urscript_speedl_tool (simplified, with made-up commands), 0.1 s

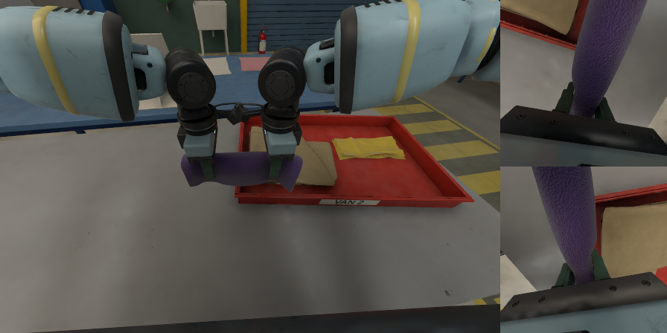R 60 320 287, 3 100 -1, -7 1 100, 28. L -89 323 285, 1 100 0, 6 0 -100, 33. Base. Head -3 48. Camera 476, 1 74 67, 100 -1 0

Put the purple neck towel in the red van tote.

right: speedl(in_tool([0.000, 0.000, 0.000, 0.00, 0.00, 0.00]), a=5)
right: rq_move(194)
left: speedl(in_tool([0.000, 0.000, 0.000, 0.00, 0.00, 0.00]), a=5)
left: rq_move(182)
set_base([0.002, -0.020, -0.02])
set_head([0.00, 0.00])
